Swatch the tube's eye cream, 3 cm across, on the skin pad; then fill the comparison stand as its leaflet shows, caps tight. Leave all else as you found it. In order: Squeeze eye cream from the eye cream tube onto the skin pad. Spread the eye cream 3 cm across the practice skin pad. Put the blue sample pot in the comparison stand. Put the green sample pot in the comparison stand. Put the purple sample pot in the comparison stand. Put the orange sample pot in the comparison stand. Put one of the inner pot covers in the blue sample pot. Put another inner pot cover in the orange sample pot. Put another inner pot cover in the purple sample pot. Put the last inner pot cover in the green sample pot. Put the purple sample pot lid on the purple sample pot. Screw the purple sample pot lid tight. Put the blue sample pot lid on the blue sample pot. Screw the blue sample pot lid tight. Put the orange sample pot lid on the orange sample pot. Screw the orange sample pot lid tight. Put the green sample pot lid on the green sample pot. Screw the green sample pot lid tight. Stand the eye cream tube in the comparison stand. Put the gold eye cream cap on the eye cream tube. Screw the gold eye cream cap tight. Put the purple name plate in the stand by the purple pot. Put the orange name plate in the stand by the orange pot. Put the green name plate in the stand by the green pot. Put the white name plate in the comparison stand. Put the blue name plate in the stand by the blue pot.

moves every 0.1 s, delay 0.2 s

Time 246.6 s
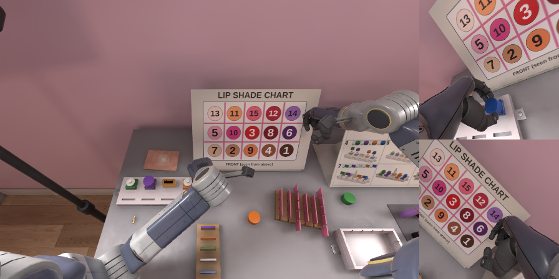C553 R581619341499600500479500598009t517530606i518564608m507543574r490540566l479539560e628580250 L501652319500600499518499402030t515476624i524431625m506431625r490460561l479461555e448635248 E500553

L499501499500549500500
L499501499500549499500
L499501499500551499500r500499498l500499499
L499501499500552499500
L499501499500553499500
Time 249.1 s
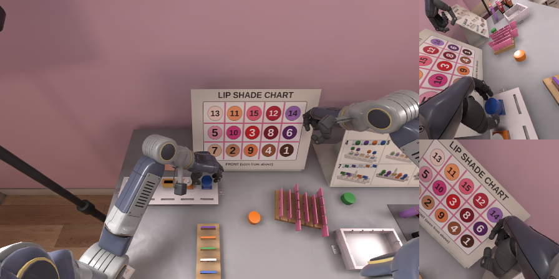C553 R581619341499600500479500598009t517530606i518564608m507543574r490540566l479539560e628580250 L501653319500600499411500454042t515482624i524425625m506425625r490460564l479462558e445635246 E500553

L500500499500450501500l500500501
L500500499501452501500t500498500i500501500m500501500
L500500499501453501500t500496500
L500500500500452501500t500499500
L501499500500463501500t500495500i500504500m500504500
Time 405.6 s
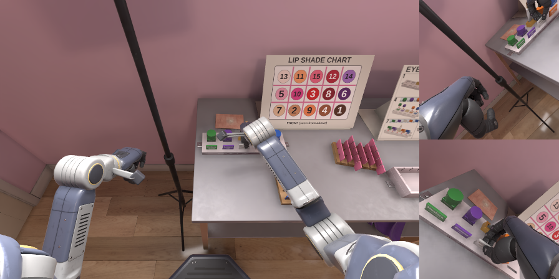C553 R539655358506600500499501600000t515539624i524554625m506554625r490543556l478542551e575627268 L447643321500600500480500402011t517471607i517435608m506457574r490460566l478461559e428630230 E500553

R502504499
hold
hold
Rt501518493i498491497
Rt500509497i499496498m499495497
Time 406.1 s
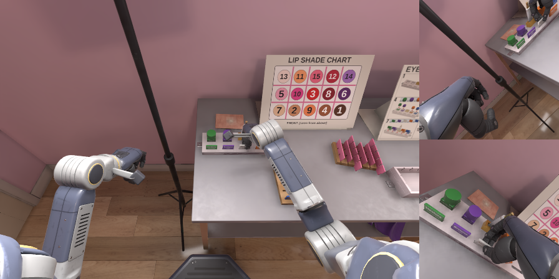C553 R540656358502600500499501600000t515539624i524554625m506554625r490543556l478542551e575628266 L447643321500600500480500402011t517471607i517435608m506457574r490460566l478461559e428630230 E500553

R500499499500499500500t500499500i500501500m500501500
Rt500498500i500502500m500502500
R501499499500501500500t500497500i500503500m500503500
Rm500502500
hold
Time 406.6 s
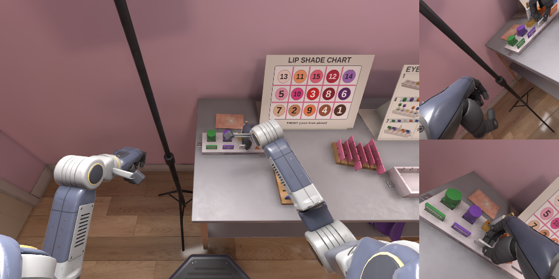C553 R540656358502600499499501600004t514537624i524556625m506556626r490543556l478542551e575628266 L447643321500600500480500402011t517471607i517435608m506457574r490460566l478461559e428630230 E500553

Ri500501500m500502500r500499504l501498502
Ri500501500l500499503
Rr500498507l501498506
Rl500499503e512495505
R499499499t501499500r500501503e523489509
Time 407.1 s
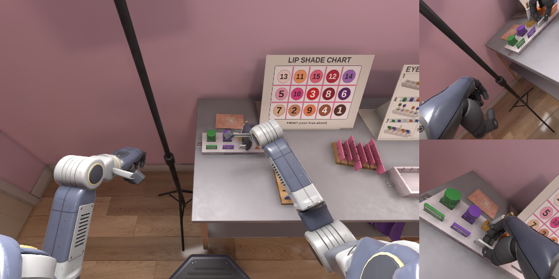C553 R540656358502600499500501600008t514536624i524558625m506559625r490542559l478541553e575628266 L447643321500600500480500402011t517471607i517435608m506457574r490460566l478461559e428630230 E500553

Rr500500502l501499503e526486512
Rr500500502l501499503e526483513
Rr500499503e527480514
Rr500499501l500500502e526477515
Rr500499501l500500501e525475516
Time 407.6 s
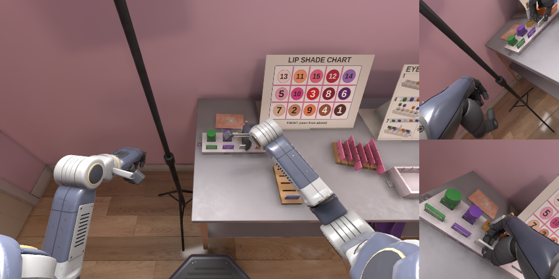C553 R539656358502600499500501600009t515535624i524558625m506559625r490541565l479539558e588620272 L447643321500600500480500402011t517471607i517435608m506457574r490460566l478461559e428630230 E500553

Re524472518
Re522470519
Re519468519
Re515465520
Re512463520
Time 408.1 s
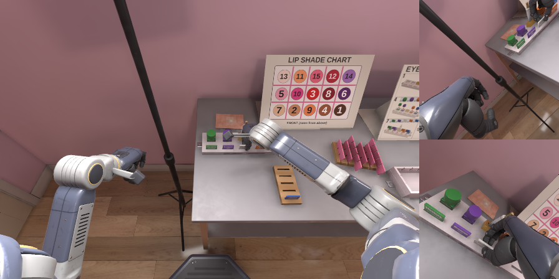C553 R539656358502600500500500600009t515535624i524558625m506559625r490540566l479539560e601604282 L447643321500600500480500402011t517471607i517435608m506457574r490460566l478461559e428630230 E500553

Re509465518
hold
Re501493504
hold
hold
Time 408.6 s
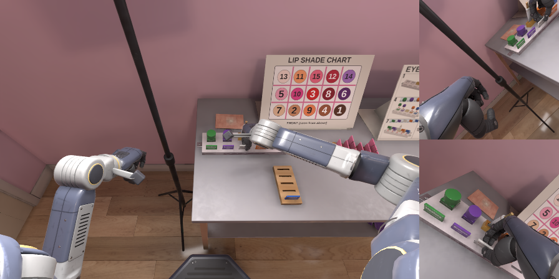C553 R539656358502600499500501600009t515535624i524558625m506559625r490540566l479539560e605591289 L447643321500600500480500402011t517471607i517435608m506457574r490460566l478461559e428630230 E500553

R500498499501499501500
R500496499
R500493499
R501490498
R505488492
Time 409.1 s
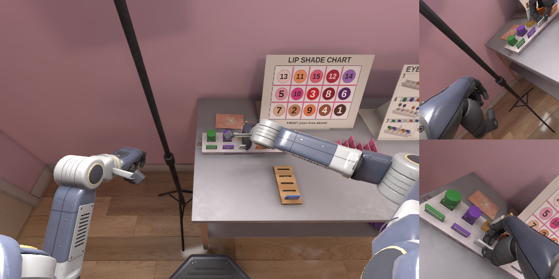C553 R539655358501600500499500600009t515535624i524558625m506559625r490540566l479539560e605590289 L447643321500600500480500402011t517471607i517435608m506457574r490460566l478461559e428630230 E500553

R510488484
R518491473e521494479
R524495464e526495469
R528497459e528496460
R529499456e527495455
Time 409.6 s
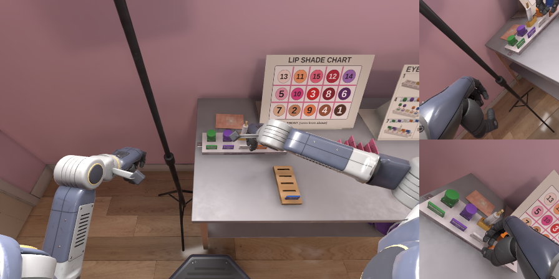C553 R546650349501600501499499600009t515535624i524558625m506559625r490540566l479539560e614588279 L447643321500600500480500402011t517471607i517435608m506457574r490460566l478461559e428630230 E500553

R530500456
R530500456499499501500
R529499456
R528500457e513480447
R525500462e509478452
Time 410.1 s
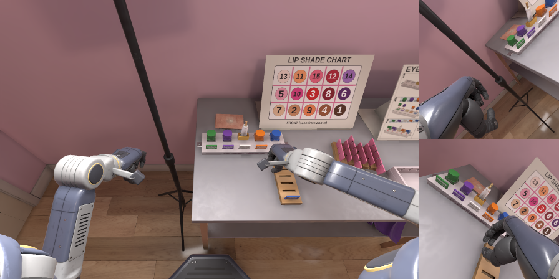C553 R562649326500600500498500600009t515535624i524558625m506559625r490540566l479539560e627584250 L447643321500600500480500402011t517471607i517435608m506457574r490460566l478461559e428630230 E500553

R521500468e504480458
R515500476e501484469
R510500484e500488480
R505500492
hold
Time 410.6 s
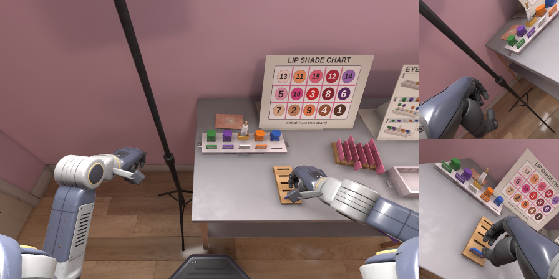C553 R573650309500600500498500600009t515535624i524558625m506559625r490540566l479539560e629574230 L447643321500600500480500402011t517471607i517435608m506457574r490460566l478461559e428630231 E500553

hold
hold
R499503499
R499508499
R499513499
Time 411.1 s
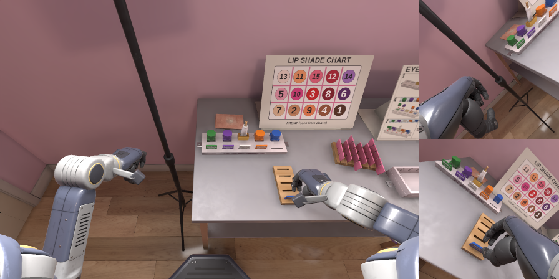C553 R574650308500600500498500600009t515535624i524558625m506559625r490540566l479539560e629574229 L447643321500600500480500402011t517471607i517435608m506457574r490460566l478461559e428630230 E500553

R499515499
R500512499
R500508499
R500504499
R499501499
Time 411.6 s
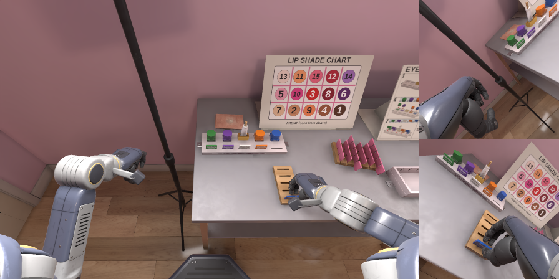C553 R574657308500600500498500600009t515535624i524558625m506559625r490540566l479539560e628580228 L447643321500600500480500402011t517471607i517435608m506457574r490460566l478461559e428630230 E500553

hold
Rt500503500i500497500m500496500
Rt500504500i500496500m500495500
Ri500496500m500495500
Rt500504500i500495500m500494499
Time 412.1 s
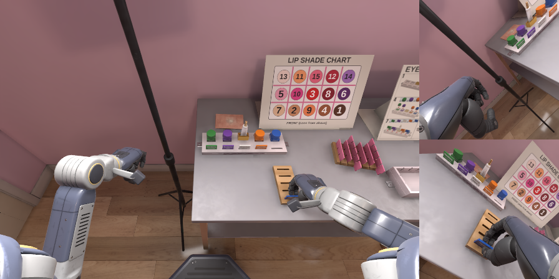C553 R574658308500600500498500600005t515537624i524556625m506556626r490540566l479539560e627580228 L447643321500600500480500402011t517471607i517435608m506457574r490460566l478461559e428630230 E500553

Rt499500500i500499500m500499499
Rt501508497i499497498m500496497r500501499l500500499
Rt502517493i498494497m499493496r500500497l501500497
Rt502522491i498491496m499491495
Rt502520492r500500497
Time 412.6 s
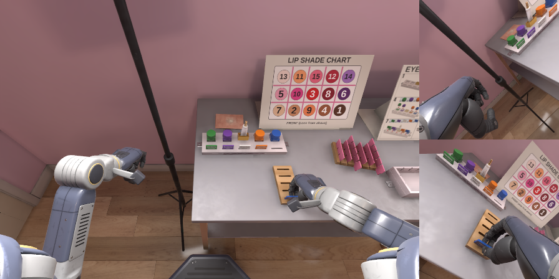C553 R574658308500600500498500600001t515538624i523554625m506554625r490540565l479539559e628580228 L447643321500600500480500402011t517471607i517435608m506457574r490460566l478461559e428630230 E500553

Rm499490495r500500497l501501497
Rr500500497
Rr500500497
Rr500500497l500500498
hold
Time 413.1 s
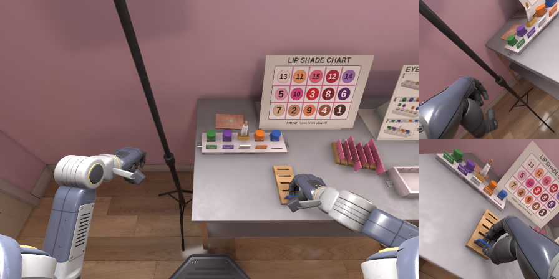C553 R574658308500600500498500600000t515539624i524554625m505554625r490540560l479540554e627580228 L447643321500600500480500402011t517471607i517435608m506457574r490460566l478461559e428630230 E500553

R499497499r500501497l500500498
R499495499
R500493499
R500490500r499501499l500501499
R500486507
R499484516
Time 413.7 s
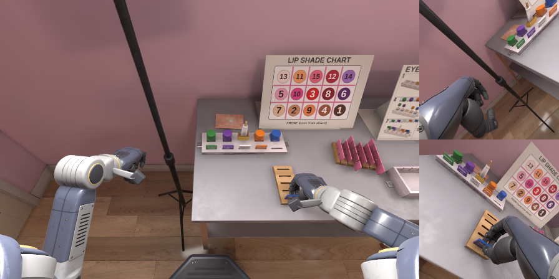C553 R574655308500600500498500600000t515539624i524554625m505553625r490541557l479540552e628578228 L447643321500600500480500402011t517471607i517435608m506457574r490460566l478461559e428630230 E500553

R499487530m500491496r500502499l500501499e505492535
R499491543e503494547
R498495550e498497552
R497497552e494498551
R497498553e491498548
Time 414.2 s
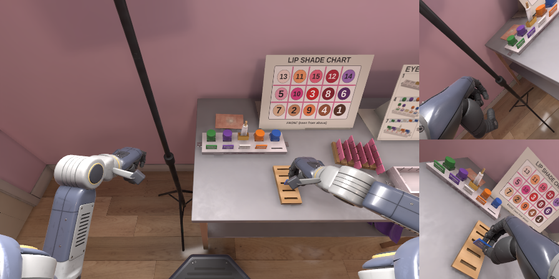C553 R574649324500600499498501600000t515539624i524554625m506554625r490543556l478541551e630574249 L447643321500600500481500402011t517471607i517435608m506457574r490460566l478461559e428630231 E500553

R498498551e489497544
R499498546e488498537
R499499539e488498531
R499500528
R499499518
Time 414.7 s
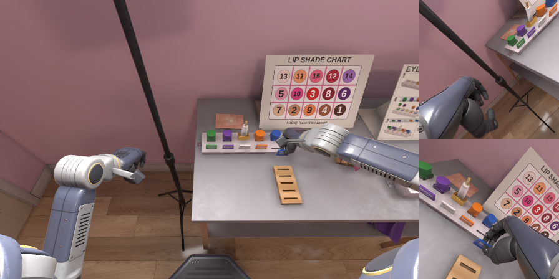C553 R573648351500600499498501600000t515539624i524554625m506554625r490543556l478541551e624572271 L447643321500600500480500402011t517471607i517435608m506457574r490460566l478461559e428631230 E500553

R500498508
R500499501
hold
hold
hold
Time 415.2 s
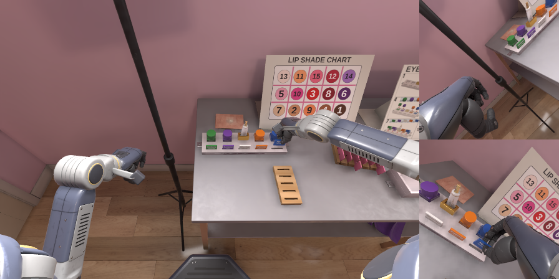C553 R572648358500600500498500600000t515539624i524554625m506554625r490543556l478541551e622572275 L447643321500600500480500402011t517471607i517435608m506457574r490460566l478461559e428631230 E500553

R499502498501500498500
R498504498502500496500
R498505498502499495500
R498505499502499495500
R498505499502500494500
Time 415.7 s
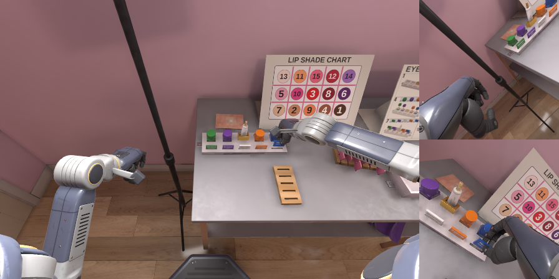C553 R572650358505600502497498600000t515539624i524554625m506554625r490543556l478541551e621574275 L447643321500600500480500402011t517471607i517435608m506457574r490460566l478461559e428631230 E500553

R497505499501500493500
R497504499500500494500
R499505499
R499505499
R498502499
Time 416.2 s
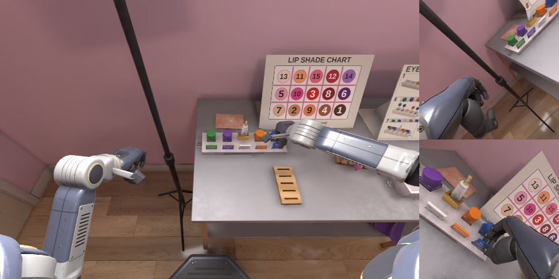C553 R572653358514599503497497600000t515539624i524554625m506554625r490543556l478541551e619577278 L447643321500600500480500402011t517471607i517435608m506457574r490460566l478461559e428631230 E500553

R498501499500500502500
R501501499500500506500t501518493i497490496e503499495
R503502499500500509500
R503502499500500509500
R503503499500500507500
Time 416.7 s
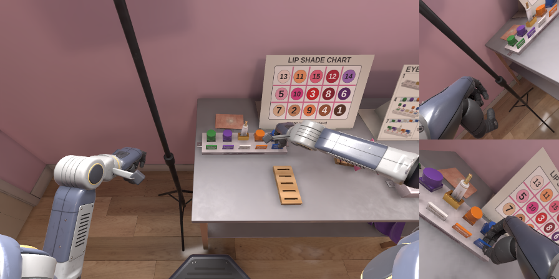C553 R572655358507600503497497600000t515539624i523554625m506554625r490543556l478541551e620577276 L447643321500600500480500402011t517471607i517435608m506457574r490460566l478461559e428631230 E500553

R502504499
R501503499
R500501499
hold
hold
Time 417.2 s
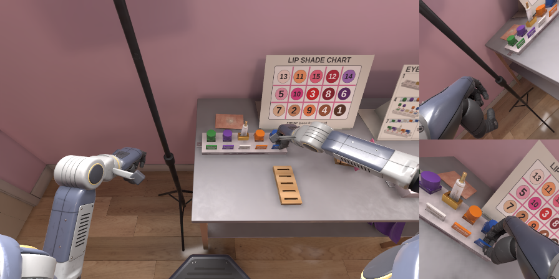C553 R572657358501600503497497600000t515539624i522554625m506554625r490543556l478541551e621578274 L447643321500600500480500402011t517471607i517435608m506457574r490460566l478461559e428631230 E500553

R500499499500499500500t501510497i500495498m500495498
Rt500501500i500499500m500499500
Rt500499500i500501500m500501500
R499499499500501500500t500498500i500503500m500503500
R499497499i499502500
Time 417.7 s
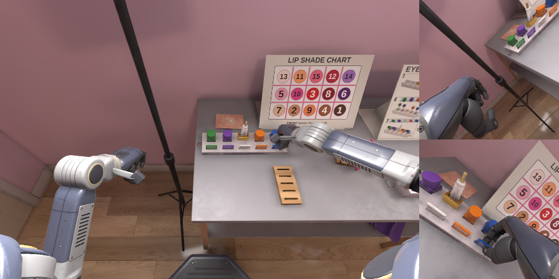C553 R572657358500600503496497600002t515537624i523555625m506554626r490543556l478541551e621578274 L447643321500600500480500402011t517471607i517435608m506457574r490460566l478461559e428631230 E500553

R499495499
R500493499i500501500m500502500r500499501l500499501
R500490499t500496500i501504500m500505500r500499502l501497503
R502483497t500488500i501513500m500513500r500498506l500499504e504486499
R504476494t500480500i501520500m500518500r500499504l500499503e506482496
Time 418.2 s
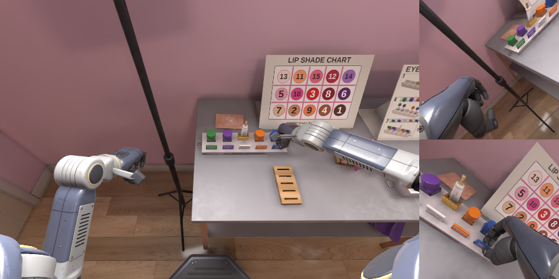C553 R572654358500600503497497600008t515536624i522558625m506558625r490542557l478540552e622577274 L447643321500600500480500402011t517471607i517435608m506457574r490460566l478461559e428631230 E500553

R507468490t500482500i501518500m500517500r500499507l500500506e509476490
R510462486m500511500e510470486
R516462479e513467475
R522467472r500500502e513470464
R526476466l501500501e511475458
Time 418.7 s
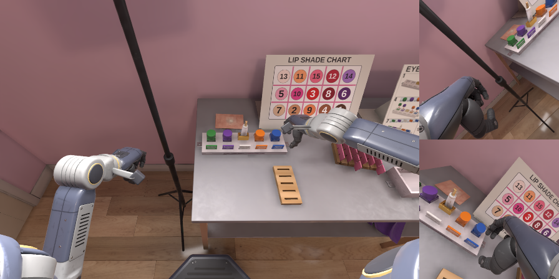C553 R578636352501600503497497600049t515515624i524579625m506579626r490541565l478539559e627562266 L447643321500600500480500402011t517471607i517435608m506457574r490460566l478461559e428631230 E500553

R528486464e508478456
R526493467
R522497472
R516500479
R510500486
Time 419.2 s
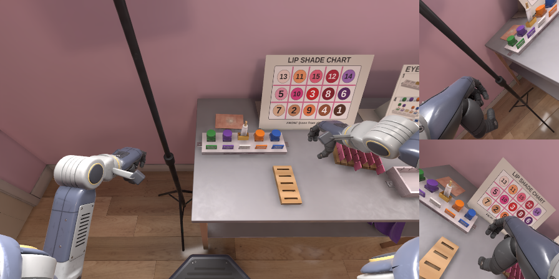C553 R592629335500600503497497600050t515514624i524579625m506579626r490541566l479539560e631552243 L447643321500600500480500402011t517471607i517435608m506457574r490460566l478461559e428631231 E500553

R505500493
hold
hold
hold
R499499499
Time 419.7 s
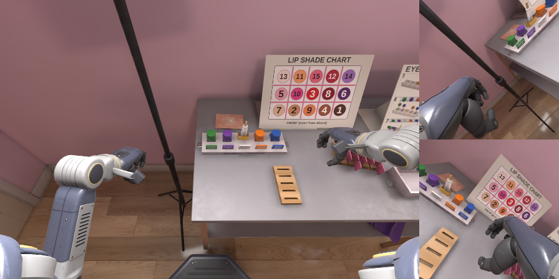C553 R595629331500600503497497600050t515514624i524579625m506579626r490541566l479539560e631551238 L447643321500600500480500402011t517471607i517435608m506457574r490460566l478461559e428631230 E500553

hold
R498499499
hold
hold
R499499499
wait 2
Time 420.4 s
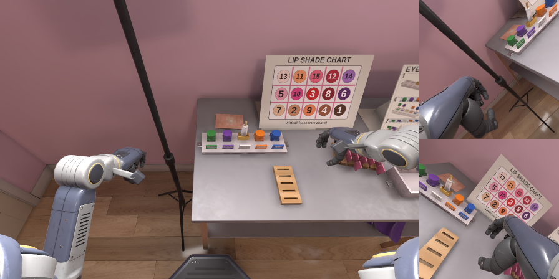C553 R595629331500600503497497600050t515514624i524579625m506579626r490541566l479539560e631551238 L447643321500600500480500402011t517471607i517435608m506457574r490460566l478461559e428631230 E500553

hold
hold
hold
hold
hold
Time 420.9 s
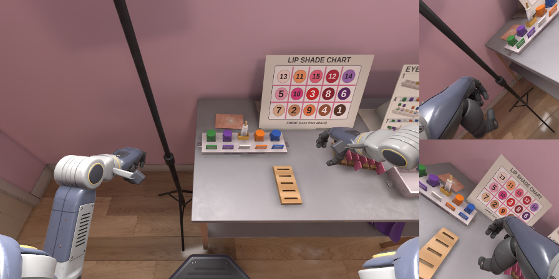C553 R595629331500600503497497600050t515514624i524579625m506579626r490541566l479539560e631551238 L447643321500600500480500402011t517471607i517435608m506457574r490460566l478461559e428631230 E500553

done
